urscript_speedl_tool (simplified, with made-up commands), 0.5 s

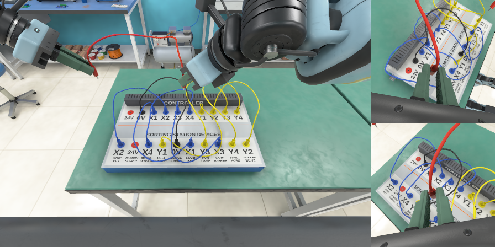R 2 223 317, -49 73 47, 64 -7 77, 11. L -251 224 366, 65 73 22, 36 -4 -93, 11. Base. Head 0 51. Camera 1364, 0 78 63, 100 0 0

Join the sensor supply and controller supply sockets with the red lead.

right: speedl(in_tool([0.000, 0.000, 0.000, 0.00, 0.00, 0.00]), a=5)
right: rq_move(254)
left: speedl(in_tool([0.000, 0.000, 0.000, 0.00, 0.00, 0.00]), a=5)
left: rq_move(254)
set_base([-0.018, 0.057, -0.001])
set_head([0.00, 0.00])
